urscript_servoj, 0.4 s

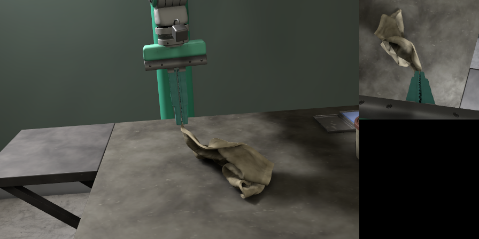R joints 123 85 -96 92 86 -82 13, 185 -616 98, 5 -1 -100, -69 -72 -3, 2. Camera 734 -1176 389, -66 66 -35, 73 68 -7
servoj([2.1417, 1.4809, -1.6723, 1.6038, 1.4984, -1.4255, 0.2314])
rq_move(250)

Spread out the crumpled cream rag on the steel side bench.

servoj([2.3214, 1.4317, -1.6825, 1.7983, 1.4621, -1.4033, 0.7253])
rq_move(255)
